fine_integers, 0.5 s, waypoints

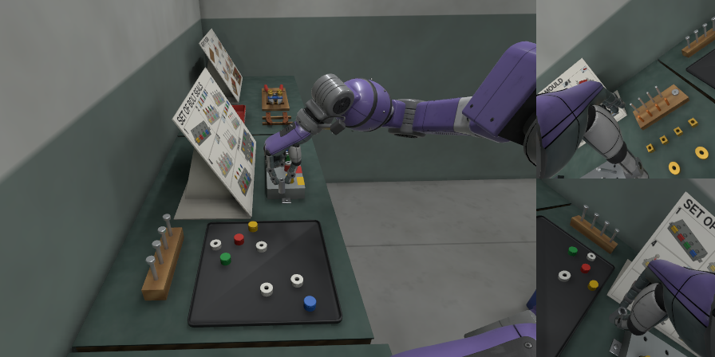R 499 -319 102, 2 1 -100, 100 4 2, 4, tips 15 32 124, 17 57 126, 6 45 63, -10 43 56. L 430 238 232, 0 0 -100, -100 0 0, 96, tips 15 12 123, 21 -106 124, 4 -106 125, -13 -107 122. Base. Camera 528 326 516, 0 -84 -54, -100 1 -1
49925,-31871,10198,21722,22599,253,421,1498,3197,12418,1680,5738,12605,624,4499,6310,-985,4296,5556,42959,23797,23231,22206,-22203,16,9600,1508,1200,12308,2106,-10572,12421,399,-10627,12528,-1252,-10684,12157,0,0,0

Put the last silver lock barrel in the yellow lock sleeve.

47269,-40943,9989,21964,22317,189,0,1598,4324,12114,1789,4614,12230,623,4516,6294,-983,4332,5550,42976,23799,23252,22221,-22206,-3,9600,1508,1200,12308,2106,-10572,12421,399,-10627,12528,-1252,-10684,12157,-1,-7,1
